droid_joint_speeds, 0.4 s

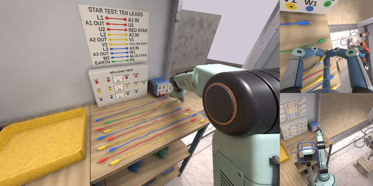R joints 28 7 94 -24 34 117, 520 -331 924, 36 -53 -77, -64 -74 21, 8, tips 0 -13 132, 8 4 132, -11 8 133. Torso joints 40. Base. Head -24 30. Camera 100 173 1307, 79 -35 -51, -41 -91 0

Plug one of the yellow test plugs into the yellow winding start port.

[0.30, -0.06, 0.15, 2.18, -0.29, -2.74, 1.00, 0.000, 0.000, 0.000, -0.003, -0.002, -0.002, 0.000, 0.000, 0.000, 0.000, 0.000, 0.000, 0.000, 0.00, 0.00]
